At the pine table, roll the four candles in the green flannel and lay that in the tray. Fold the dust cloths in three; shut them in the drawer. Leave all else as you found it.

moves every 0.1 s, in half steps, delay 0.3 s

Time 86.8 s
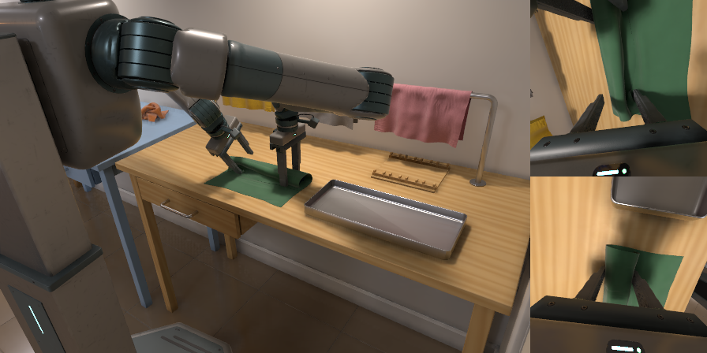C529 R513651523500600500440499420061e551561450 L476645548532584543449554432070e397558573

hold
hold
hold
L498500500494500504500
L498504500488500509500
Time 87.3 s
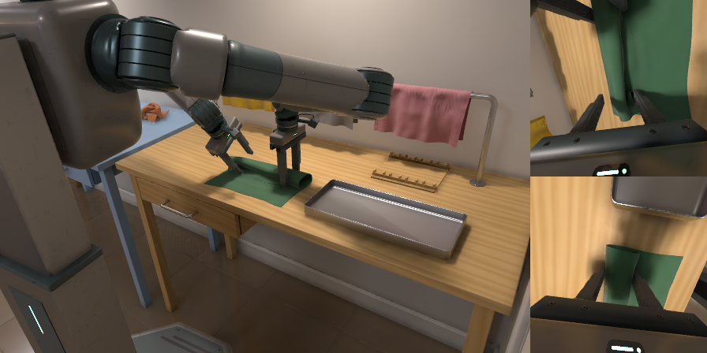C529 R513651523500600500440500420060e551561450 L476645548532584543450554432070e396558573

L500506502481500515500
L500510502475500519500
L500510504471500521500
L500510504469500522500
L500510502469500522500
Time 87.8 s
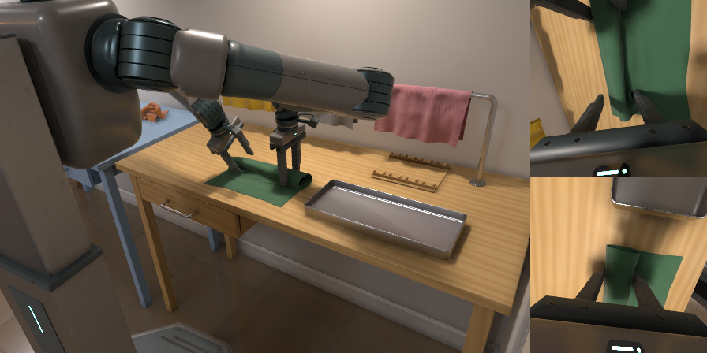C529 R513651523500600500440500420060e551561450 L476646548529588538447548430070e396557574

L500512502469500524500
L502514502469502524500
L502514502469500522500
L502512502473500517500
R496498500500500500497 L500508502479500515500
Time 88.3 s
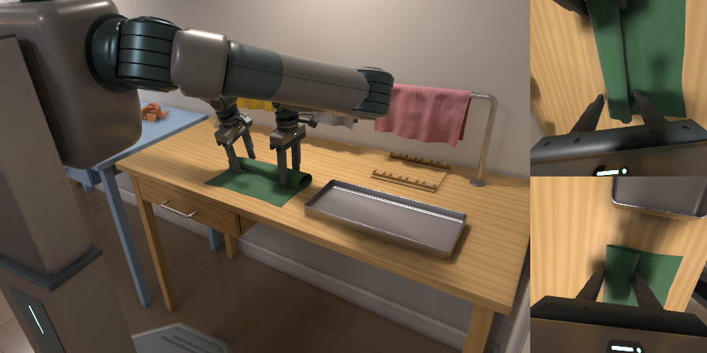C529 R513651523500600500440500420060e551561450 L476648549513597518442523422070e396555574

L498504500
R496496500500500500497
R498498500
R498498498500500500497
hold
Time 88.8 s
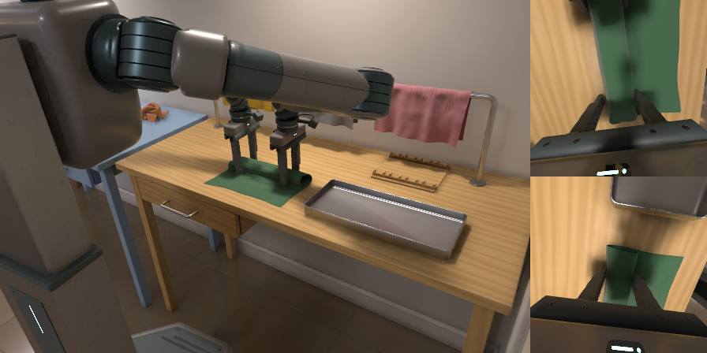C529 R513651523500600500440499420056e551561450 L477651550500600500440500420070e399557572

R498498498500500498497
hold
R498498500500500500497
hold
R498498500500500500497
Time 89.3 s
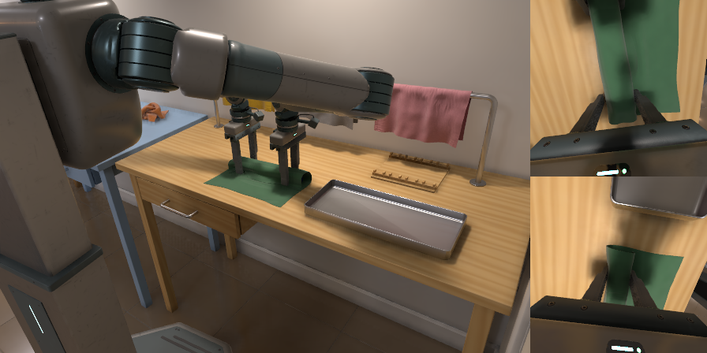C529 R513651523500600500440499420047e551561450 L477651549500600500440500420070e399557572

R496500498
hold
hold
L498498500500500500497
hold
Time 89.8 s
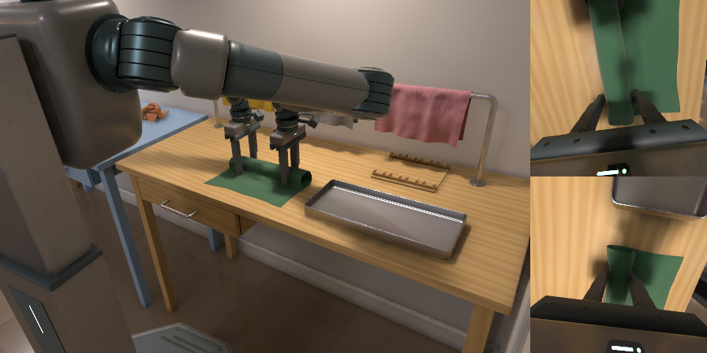C529 R513651523500600500440500420044e551561450 L477651549500600500440500420070e399557572

L498498500500500500497
hold
L498498498500500500497
hold
L498498498500500500497
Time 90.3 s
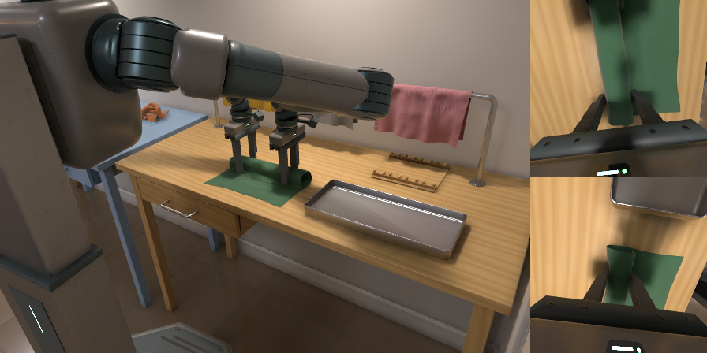C529 R513651523500600500440500420044e551561450 L477651550500600500440500420064e399557572

hold
L496498498500500500497
hold
L496498500500500498497
L498498500
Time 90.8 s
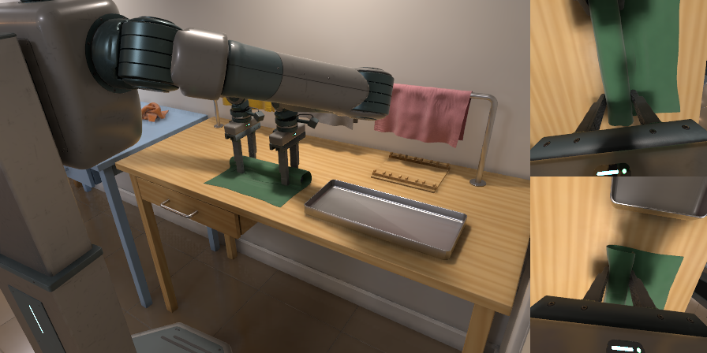C529 R513651523500600500440500420044e551561450 L477651549500600500440500420058e400557572

L498498500500500500497
hold
L498498498500500500497
hold
L498498498500500500497
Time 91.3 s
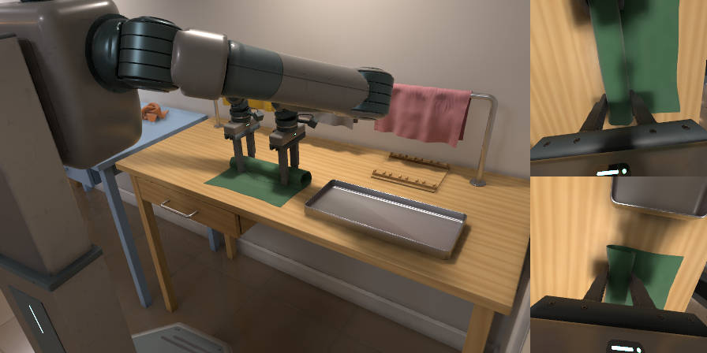C529 R513651523500600500440500420044e551561450 L477651549500600500440500420049e399557572

hold
hold
hold
hold
R498498500500500500497 L498500500500500498497
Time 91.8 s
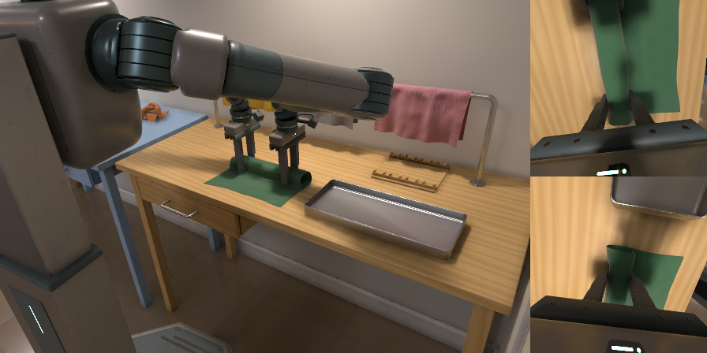C529 R513651523500600500440500420044e551561450 L477651549500600500440500420045e400557572

R498498500500500500497 L498500500500500498497
R498498500500500500497 L498500500500500500497
R498498498500500500497 L496498498498500500497
R498498498500500500497 L498500498498500500497
R498498498500500500497
L496500500500500500497
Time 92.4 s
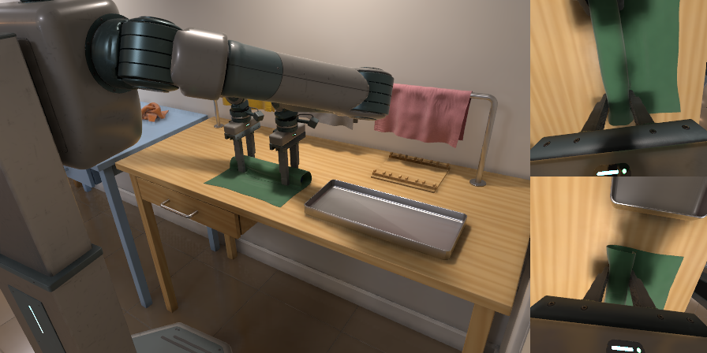C529 R513651523500600500440500420044e551561450 L477651550500600500440500420044e399557572

R498498500500500500497
L496500498500500500497
hold
R498498498500500500497
R498498498500500500497
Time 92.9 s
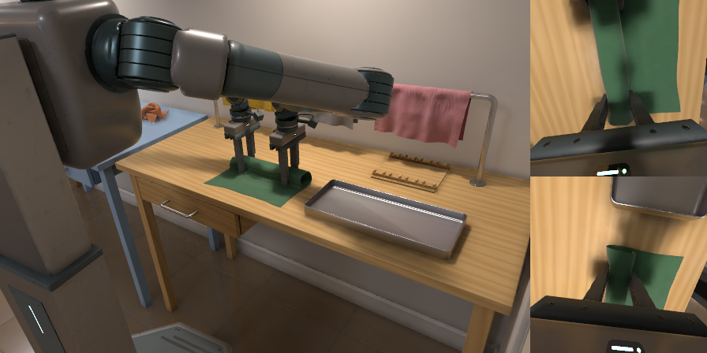C529 R513651523500600500440500420044e551561450 L477651550500600500440500420044e399557572

R496498498500500500497 L498500500500500500497
hold
L496500500500500500497
R498498500 L496500498500500500497
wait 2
R498498500506500496497e502496498 L498498500504500498500
R498496500512500491500 L498496500510500494500
R500492502519500487500 L500492502517500487500
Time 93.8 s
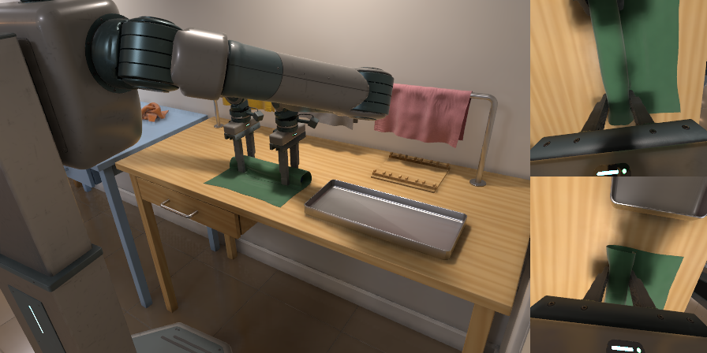C529 R513651523500600499440499420044e551561451 L477651549501600500440500420044e399557572

R500488502523500483497 L500490502523500483497
R502486504527500479497 L500486504527500479497e492486508
R500486504529500479500 L500486504529500479497e496486506
R500486504529500479500 L500486506529500479497
R502486502529500479500 L500488504529500479500
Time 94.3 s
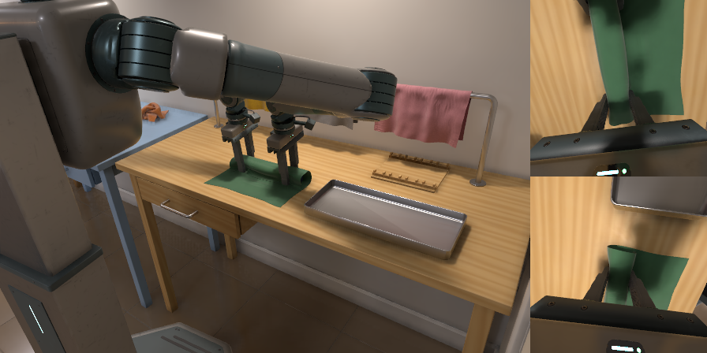C529 R513650523507599510440512421044e552561448 L478650550508599510440513421044e398556573

R502486502527500479500 L502488504529500479497
R500488502527500477500 L500488504529500477497
R500488502529500477497 L500488504529500477497
R500488504529500479500 L500488504529500479497
R502486504529500479497 L500486504529500479497
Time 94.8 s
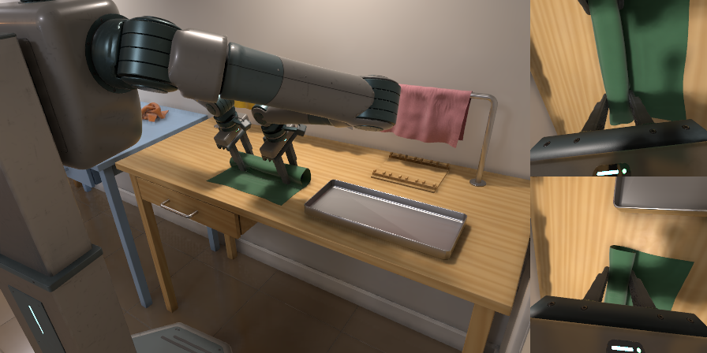C529 R514648524522593530444538426044e552564442 L478648551523593530444538426044e397554574

R502488502529500479497 L500488502529500479497
R502488502529500477497e489530486 L500488502529500479497
R500488502529500477500e487532489 L500490502529500479497
R500488504529500477500e486532491 L500488504529500479500e517522483
R500490502529500479497 L500490500529500477500e545488478
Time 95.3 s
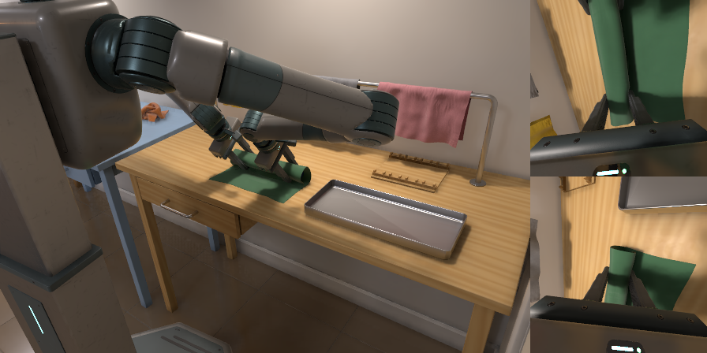C529 R514646525536580548452560436044e551570438 L479646552536580548452560436043e397558573

R500490502529500479497 L500492500529500477500e586442464
R500490500527500479497 L500490500527500479500e614418446
R498490502525500481500 L500490502523498483500e607426441
R498492502519500485497 L498492502519498487500e584450446
R496494502512500491500 L496494502512498491497e548474466
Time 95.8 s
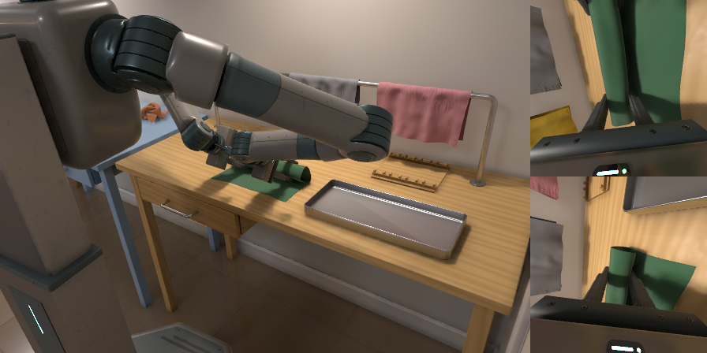C529 R515644525547562563463579451044e548577435 L479644552548561563464579451043e404559569

R496496500506500496497 L496496502506500496500
R496496500
R498498500500500500497
R498498498500500500497
R498498498500500500497
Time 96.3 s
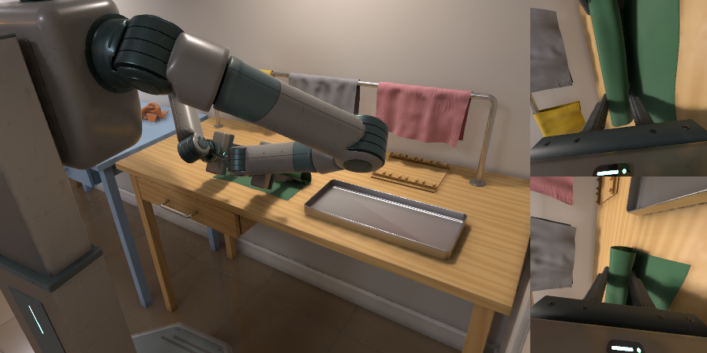C529 R515643526552550569470586460044e545582433 L479643553552550569470586460043e420548560

R498498498500500500497
R498498498500500500497
R498496500500500500497
R498496500500500500497
R498496500500500500497
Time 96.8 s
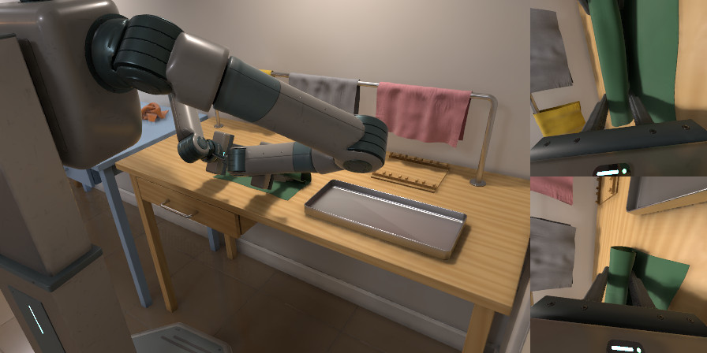C529 R515643526552550569470586460044e545582433 L479643553552550569470586460043e420548559

hold
hold
R498498498500500500497
R498498498500500500504 L498496498500500500504
R498494498 L498492498
R498492498 L498490500
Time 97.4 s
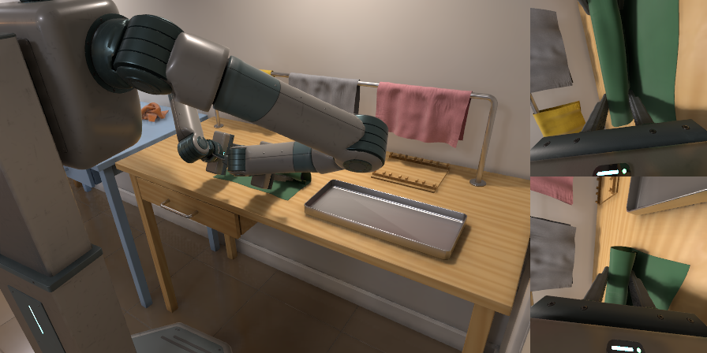C529 R515643526552550569470586460044e545582433 L479643553552550569470586460043e420548560

L498490500
hold
L496496498500500500496
hold
hold
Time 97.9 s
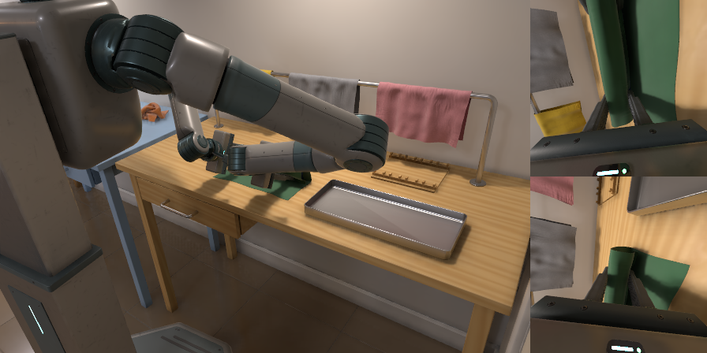C529 R515643526552551569470586460038e546581433 L480642553552550569470586460037e420548560

hold
hold
hold
hold
hold
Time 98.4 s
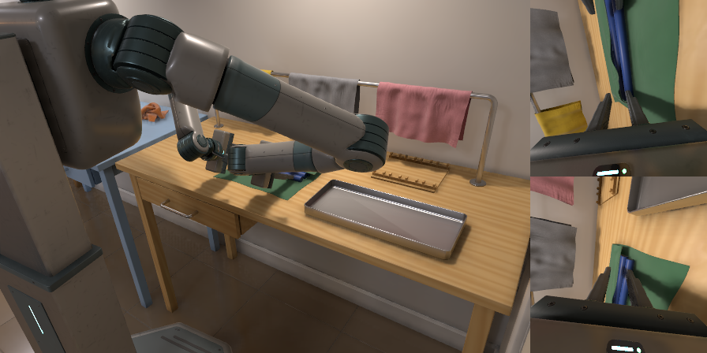C529 R515643526552551569470586460038e546581433 L479642553552551569470586460034e420547560

hold
hold
hold
hold
R498488500494500504494 L498490500494500504494
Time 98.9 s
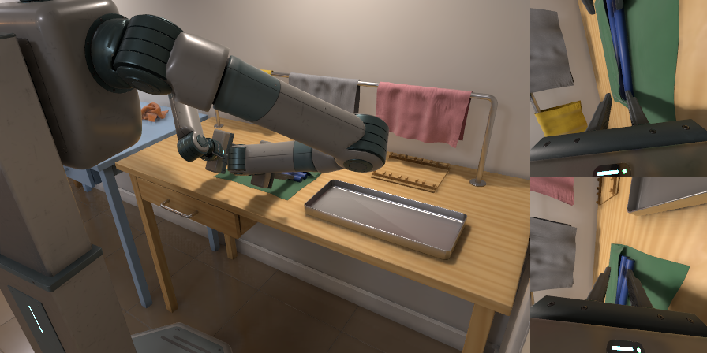C529 R515643526552551569470586460038e546581433 L479642553552551569470586460033e420547560

R498478500486500509500 L498480500488500509500
R500466502477500517494 L498468502479500517494
R500462504471500521500 L500464504471500523500
R505470512465500526494 L504470510465500526494
R511482517463500526500 L511482516463500528500
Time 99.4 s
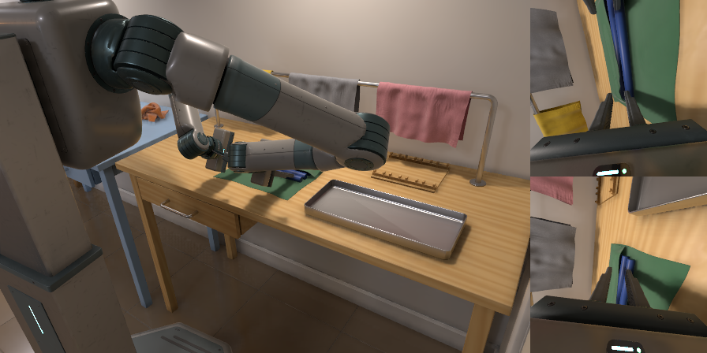C529 R515641526551553568468585457032e546580433 L479641552551553568468585458027e419545561

R517494525463500528494 L515494521463500528495
R519500529463500528500e513462521 L517502525463500528500e467458526
R521504529463502528495e514444541 L519504525461500526500e465480526
R519506529463500528500e510462534 L519506525461500526500e471490519
R522504531463500528500e507444556 L519506525463500526500
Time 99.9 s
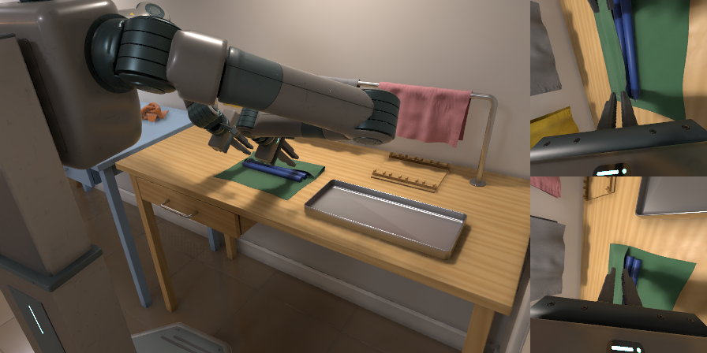C529 R517637528540575552455566439015e551568438 L481637555539575553454566440010e413530567

R520506531463500528500 L519506527463500526500
R522504531463500528500 L519504525463500526503
R519506529463502528500 L519504525463500526500
R519504529465502528500 L517506523463500526496
R517506529467500526500 L515508521465500526500
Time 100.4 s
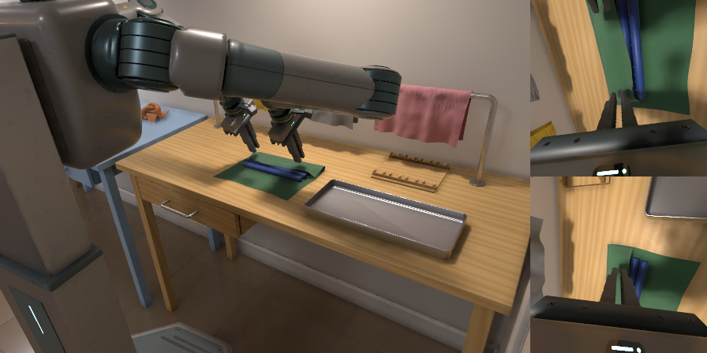C529 R522638535523593530445538426010e553558446 L485638561522593531444538426010e409526571

R513512521473500521500 L513512515471500521500
R509516516479500517500 L508518510479502515500
R504522508 L502524504488502509500
R500524502 L498526498
R496524498 L496524498498500500500
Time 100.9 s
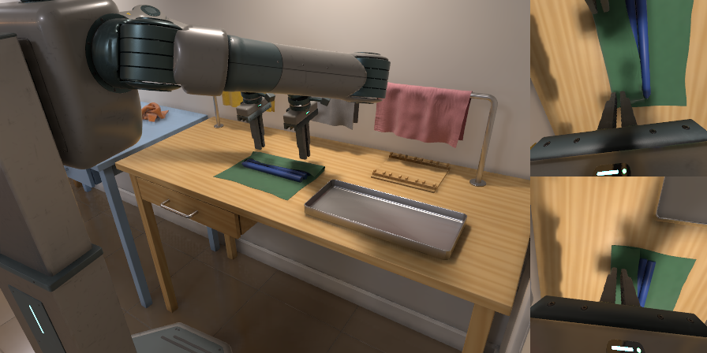C529 R527640541504600505440507420010e550555459 L490640566504600506440507420009e411533569

R496518496 L496520498
R496512498 L496512500
hold
hold
L496498498502500500497
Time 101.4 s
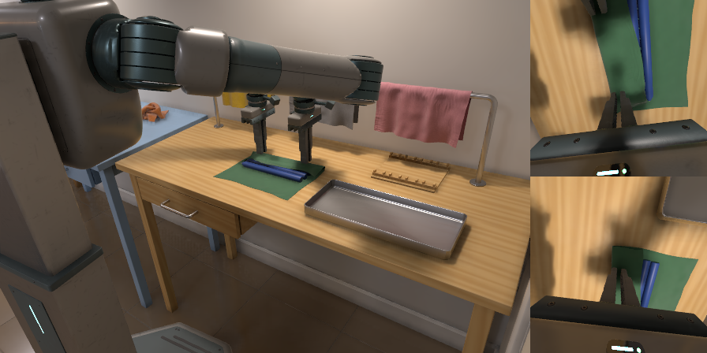C529 R527645542500600500440500420010e548557462 L490646567500600500440500420009e413540567

hold
L496498498500500500507
hold
hold
hold
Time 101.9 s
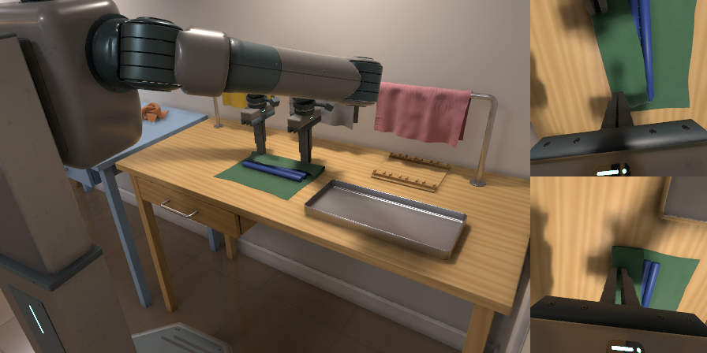C529 R527646542500600500440500420010e548558462 L490646567500600500440500420002e413540566

R496498496 L496498496
R492498490 L494498494
R487498485 L489498488
R483498481 L487498487
R481498479500500500497 L485498483
